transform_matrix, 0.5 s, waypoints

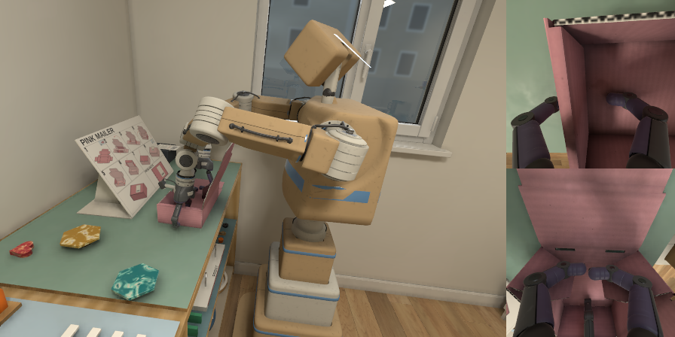R 442 -90 32, 1 25 -97, -100 3 0, 2, tips 0 -14 127, 0 5 118. L 451 101 15, 9 4 -99, -3 -100 -5, 43, tips 0 30 130, 0 -30 131. Base. Camera 181 823 530, 5 -93 -37, -99 -9 8
right matrix: -0.026 -1.000 0.007 0.442 -0.967 0.027 0.253 -0.090 -0.253 0.000 -0.967 0.032; gripper: 0.002; thumb: 0.000 -0.014 0.127; index: 0.000 0.005 0.118
left matrix: 0.995 -0.028 0.092 0.451 -0.032 -0.998 0.045 0.101 0.091 -0.048 -0.995 0.015; gripper: 0.043; thumb: 0.000 0.030 0.130; index: 0.000 -0.030 0.131
base: 0.000 0.000 0.000

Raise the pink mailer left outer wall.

right matrix: -0.025 -1.000 0.009 0.443 -0.967 0.026 0.253 -0.066 -0.254 -0.002 -0.967 0.029; gripper: 0.036; thumb: 0.000 -0.028 0.129; index: 0.000 0.027 0.130
left matrix: 0.996 -0.023 0.091 0.450 -0.028 -0.998 0.056 0.102 0.089 -0.058 -0.994 0.005; gripper: 0.056; thumb: 0.000 0.043 0.138
